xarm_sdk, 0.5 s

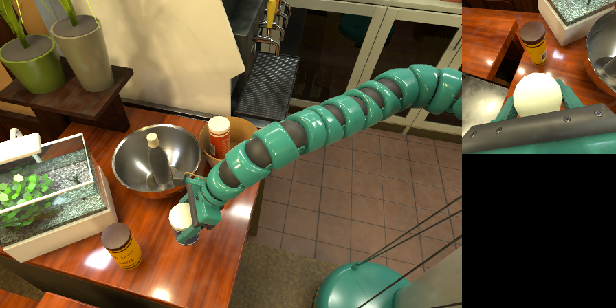R 779 195 150, 55 29 -78, 47 -88 1, 67. Camera 575 499 824, 16 -62 -77, -97 -26 0
arm.set_servo_cartesian([779.3, 194.5, 150.2, 179.6, -38.6, 28.2])
arm.set_gripper_position(514)

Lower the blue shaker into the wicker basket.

arm.set_servo_cartesian([774.3, 136.1, 157.4, 179.8, -38.2, 22.4])
arm.set_gripper_position(436)
